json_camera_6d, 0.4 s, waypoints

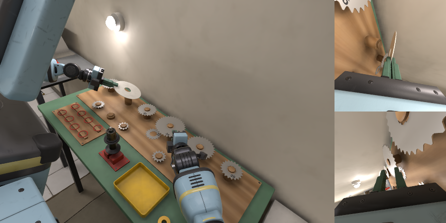R 30 102 793, -14 -29 95, -5 96 29, 24. L -265 -133 976, 89 30 34, 44 -72 -54, 1. Base. Camera 652, 10 -78 -62
{"right": {"position": [0.030, 0.102, 0.793], "rotation": [0.989, 0.007, 0.148, -0.050, 0.957, 0.286], "gripper": 0.024}, "left": {"position": [-0.265, -0.133, 0.976], "rotation": [-0.081, -0.629, 0.773, 0.443, -0.718, -0.538], "gripper": 0.001}, "base": [0.000, 0.000, 0.000]}

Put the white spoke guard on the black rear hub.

{"right": {"position": [0.030, 0.103, 0.794], "rotation": [0.989, 0.007, 0.149, -0.050, 0.957, 0.286], "gripper": 0.024}, "left": {"position": [-0.259, -0.087, 0.844], "rotation": [0.263, -0.553, 0.790, 0.291, -0.736, -0.612], "gripper": 0.000}, "base": [0.000, 0.000, 0.000]}
